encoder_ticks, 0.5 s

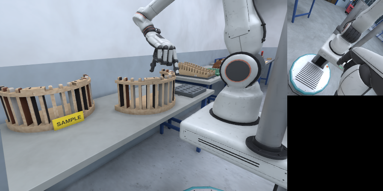R joints -1 8 106 -45 130 134, 406 -2 281, 0 2 -100, -100 1 0, 99, tips 21 -16 175, 22 148 176, 9 62 105, -14 58 94, -30 55 85. Torso joints 531. Base. Camera -71 610 402, 68 -66 -31, -70 -71 -2
2033,2136,3251,1538,3528,3575,99,21,-16,175,22,148,176,9,62,105,-14,58,94,-30,55,85,531,0,0,2048

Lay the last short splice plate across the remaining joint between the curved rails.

done
